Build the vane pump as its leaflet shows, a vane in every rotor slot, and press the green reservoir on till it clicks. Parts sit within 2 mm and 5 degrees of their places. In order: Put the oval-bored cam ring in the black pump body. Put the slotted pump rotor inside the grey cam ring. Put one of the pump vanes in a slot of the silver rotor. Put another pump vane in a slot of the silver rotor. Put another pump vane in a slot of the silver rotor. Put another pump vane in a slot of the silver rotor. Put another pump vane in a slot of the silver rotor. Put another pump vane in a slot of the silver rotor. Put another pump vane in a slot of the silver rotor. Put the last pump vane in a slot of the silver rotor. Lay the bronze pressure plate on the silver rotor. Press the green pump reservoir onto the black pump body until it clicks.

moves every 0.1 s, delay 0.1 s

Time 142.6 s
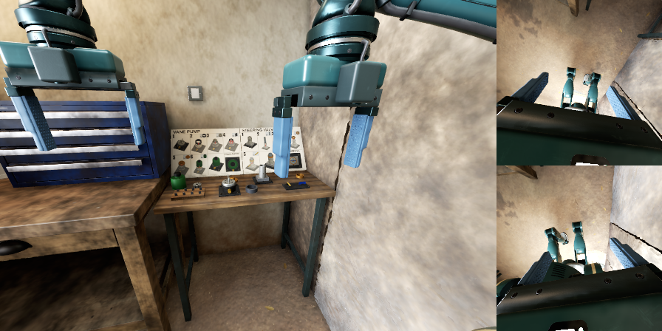C520 R525522304501600500595499532110e593492284 L441514313499600500595501531110e420482245 E481520

hold
R500498500 L500498500
R500494500e500494500 L500494500e500494500
R500488500e500487500 L500489500e500487500
R500483500e500482500 L500483500e499481500
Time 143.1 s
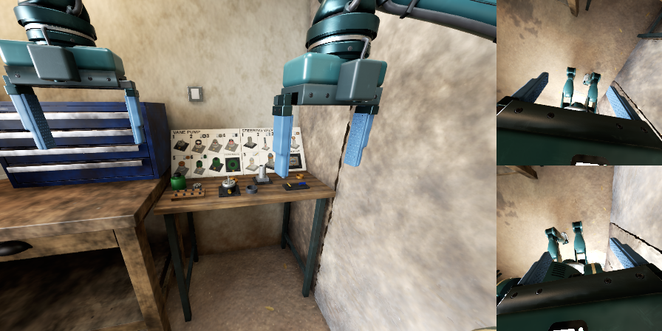C520 R525521304501600500595499532110e593493284 L441514313499600500595501531110e420483245 E481520

R500478500e500479500 L500478500e500479500
R500473500e499477500 L500473500e502478501
R500474500e499478500 L500474500e502479501
R500478500e500479500 L500478500e500480501
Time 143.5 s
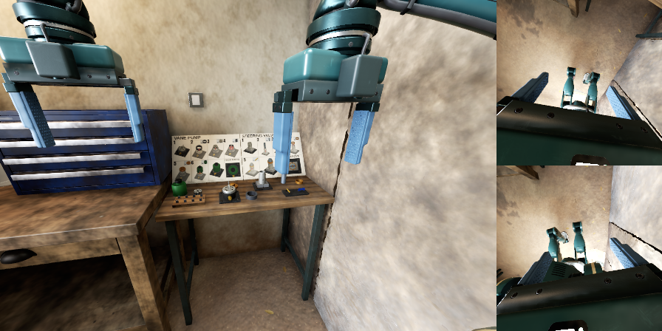C520 R525520304501600500595499532110e593493284 L441513313499600500595501531110e421483245 E481520

R500480500e500479500 L500480500e500480500
R500479500e500479500 L500479500e500479500
R500479500e500479500 L500478500e500479500
R500481500e500479500 L500480500e499479500
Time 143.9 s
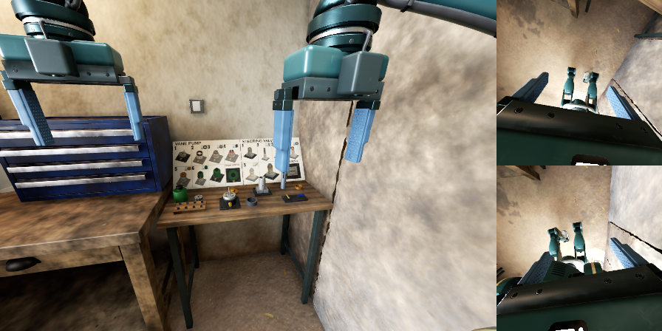C520 R525520304501600500595499532110e593493284 L441512313499600500595501531110e421483245 E481520

R500481500e500479500 L500481500e499479500
R500479500e500479500 L500480500e500479500
R500478500e500479500 L500479500e501479500
R500479500e500479500 L500479500e500479500
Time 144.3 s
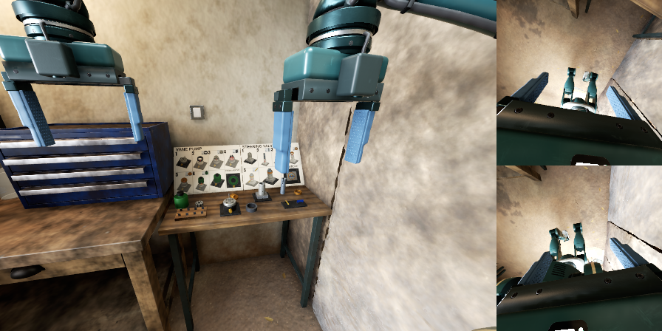C520 R525520304501600500595499532110e593493284 L441513313499600500595501531110e421483245 E481520

R500480500e500479500 L500480500e500479500
R500480500e500480500 L500480500e500479500
R500479500e500480500 L500479500e500479500
R500481500e501480500 L500481500e499479500
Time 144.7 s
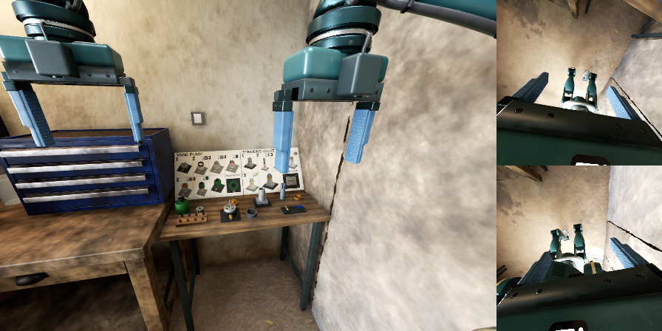C520 R525520304501600500595499532110e593493284 L441513313499600500595501531110e421483245 E481520

R500486500e502481501 L500486500e498479499
R500492500e502488501 L500492500e498486499
hold
hold
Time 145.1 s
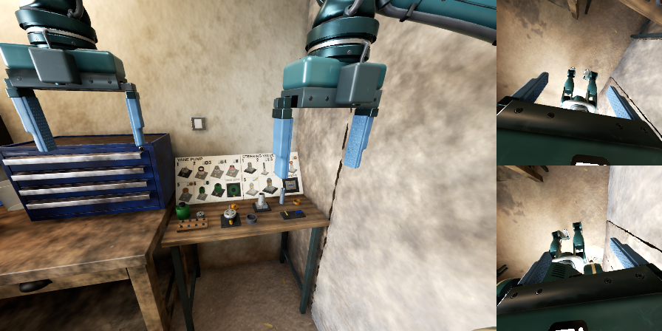C520 R525522304501600500595499532110e593493284 L441515313499600500595501531110e420482245 E481520

hold
L500499500
hold
B501500500
B507499499
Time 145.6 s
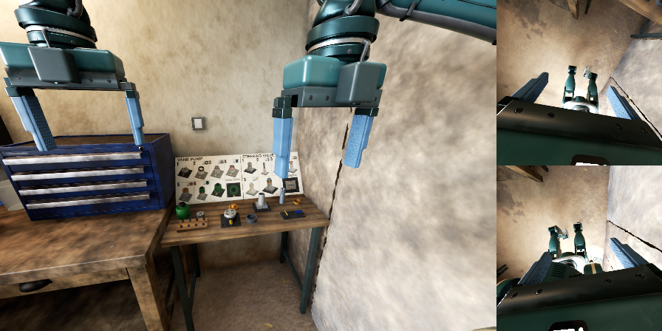C520 R525522304501600500595499532110e593492284 L441514313499600500595501531110e420482245 E481520

B517497499
B527496498
B536495497
B545494496
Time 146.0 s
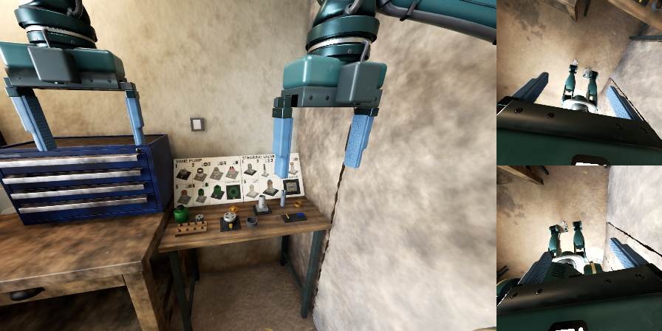C520 R525522304501600500595499532110e594492282 L441514313499600500595501531110e420482243 E481520

B552492496
B558491495
B563490494
B566490494
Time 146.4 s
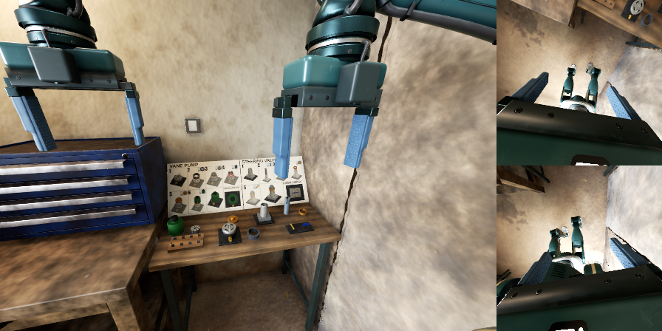C520 R525522304501600500595499532110e594492281 L441514313499600500595501531110e421482241 E481520

B567490495
B567490495
B566490494
B563491494
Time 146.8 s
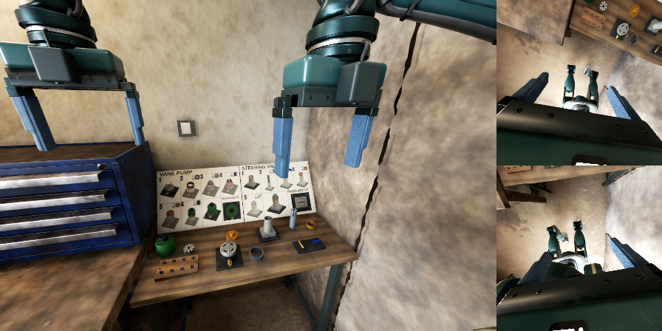C520 R525522304501600500595499532110e594492281 L441514313499600500595501531110e421482241 E481520

B560491495
B554492496
B547493496
B539494496
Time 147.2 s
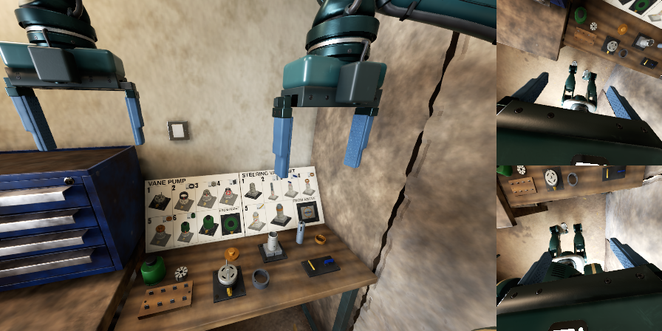C520 R525522304501600500595499532110e594492281 L441514313499600500595501531110e421482242 E481520

B531495497
B521497498
B511499499
hold
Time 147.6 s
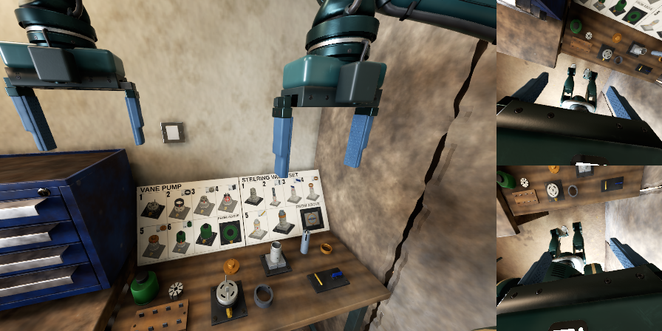C520 R525522304501600500595499532110e594492283 L441514313499600500595501531110e420482244 E481520

hold
hold
hold
hold
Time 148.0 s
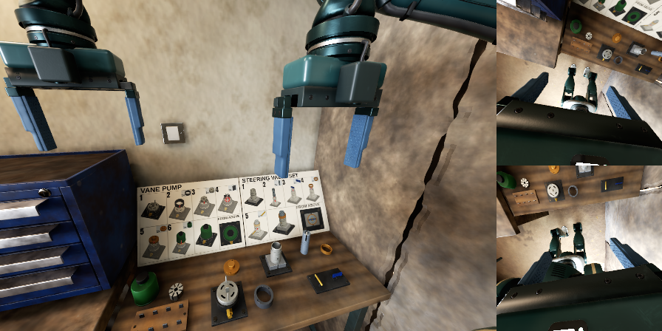C520 R525522304501600500595499532110e593492284 L441514313499600500595501531110e420482245 E481520

hold
hold
E504509
E517533
E533565
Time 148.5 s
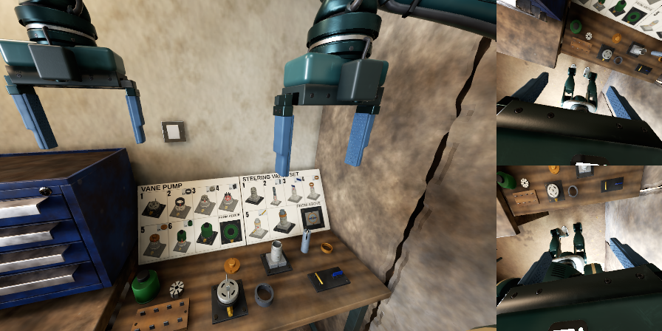C521 R526521303501600500595499531110e594492283 L441514314499600500595501530110e420482246 E482521

E547592
E552602
E547590
E531560
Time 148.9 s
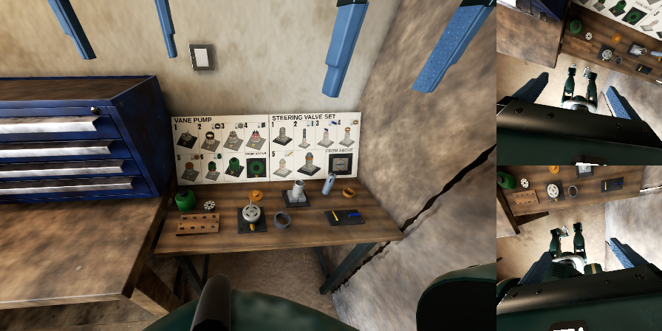C542 R540512300501600500599499513110e603483267 L459505326499600500599501512110e426473263 E493542

hold
hold
hold
hold
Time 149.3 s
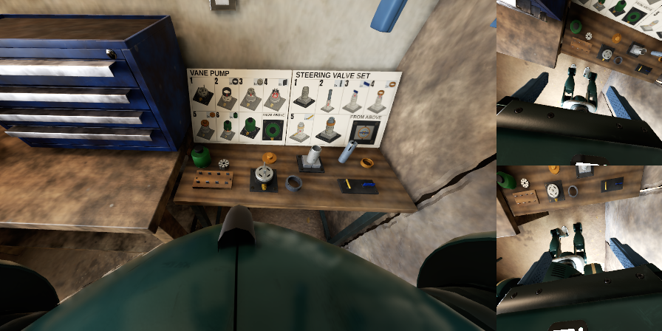C551 R546509299501600500600499505110e606480261 L467502331499600500600501504110e429470271 E497551

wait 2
R500511504500502500464
R499524508500504500500e506510510
R499538513500507500500e509516516
R499549517500510500500e509516515
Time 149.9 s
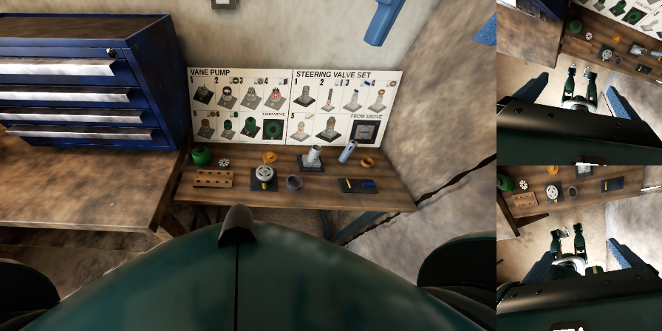C551 R546514300501600500600499502100e607482263 L467502331499600500600501504110e429470271 E497551

R499557519500512500500e506515514
R498559519500513500500e504514514
R498559520500514500500e502513516
R499559520501514501500e500512517
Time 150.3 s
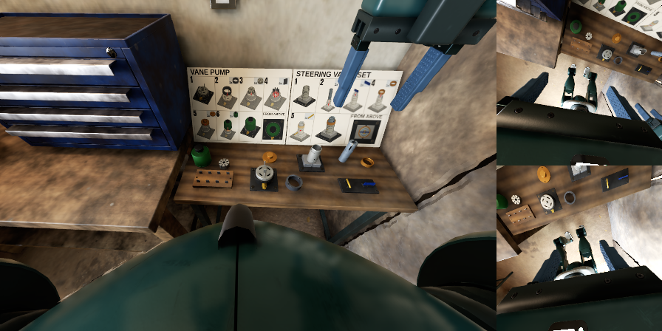C551 R545537308501600499599499485074e610488270 L467501331499600500600501504110e429470271 E497551

R499560520501514500500e498513520
R499560520500515500500e498521526
R499560520500515500500e497525528
R499559520501515500500e498530527
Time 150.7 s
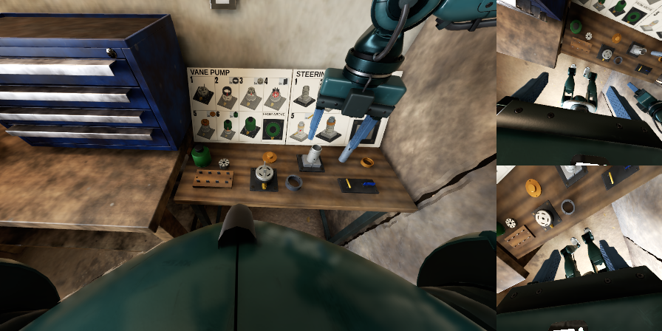C551 R544563316501600499593499464074e609495280 L467502331499600500600501504110e429470271 E497551

R499559520501514500500e496533527
R499560521501514501500e494536526
R499560521501514501500e491533524
R499559520501513500500e491537522
